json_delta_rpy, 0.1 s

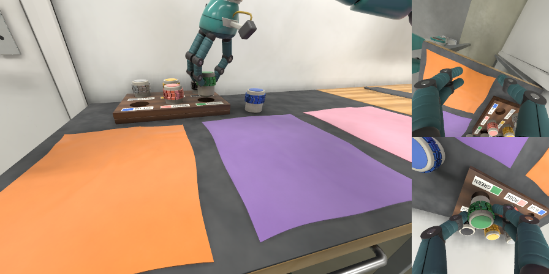R 590 -131 884, 26 17 -95, -48 88 2, 41, tips 0 -29 145, 12 28 147, -12 29 147. L 431 208 931, 0 0 -100, 94 33 0, 61, tips 0 40 145, 12 -39 147, -12 -38 147. Base. Head -14 29. Camera 185 -23 944, 85 -22 -48, -25 -97 0

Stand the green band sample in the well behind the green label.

{"right": {"position": {"x": -0.1, "y": -0.1, "z": -2.3}, "grip": 0.21}}
